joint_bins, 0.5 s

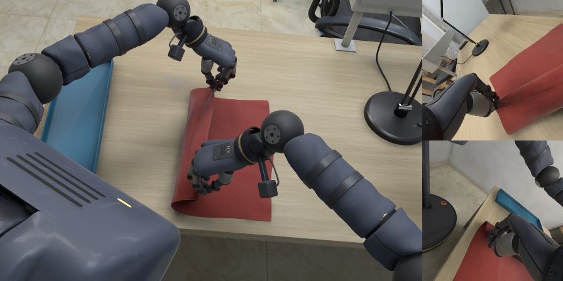R joints 78 26 -83 99 109 -66 -50, 420 31 68, -2 3 -100, -45 89 4, 0, tips 15 45 122, 21 55 124, 4 54 124, -12 52 122, -28 54 110. L joints 74 31 -66 58 96 -66 -44, 682 166 66, 1 -3 -100, -45 89 -3, 0, tips 15 -36 125, 22 -50 126, 4 -51 126, -13 -47 122, -27 -49 109. Torso joints 571. Camera 30 -152 821, 53 26 -81, 52 -85 7

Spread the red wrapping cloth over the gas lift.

127 130 129 127 129 127 125 1 128 124 131 129 129 129 127 127 129 128 127 128 129 127 127 128 125 128 125 127 129 128 0 128 128 128 128 128 128 128 128 128 128 128 128 128 128 128 128
